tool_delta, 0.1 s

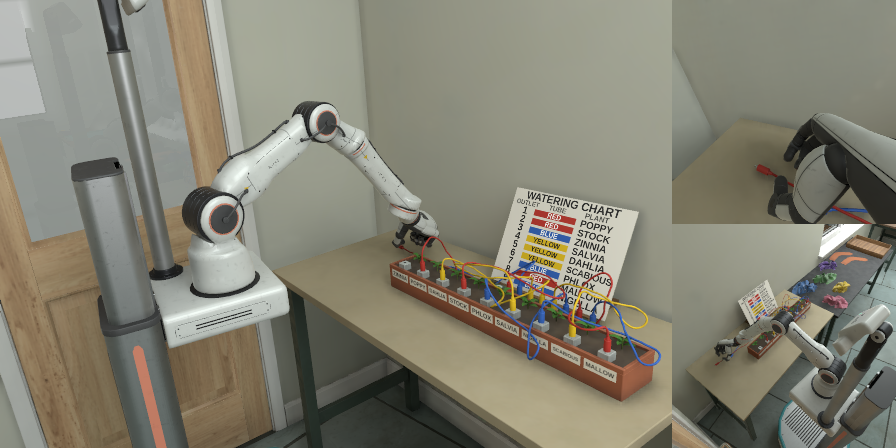R 175 724 1823, -31 84 45, 83 1 56, 15, tips 24 41 155, 24 93 157, 9 62 105, -14 57 94, -30 55 85. Base. Camera 1558, -3 33 94, 100 10 0

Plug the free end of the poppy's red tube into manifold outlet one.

R499501501499500500499t500500500i500500500m500500500r500500500l500500500 B500500500
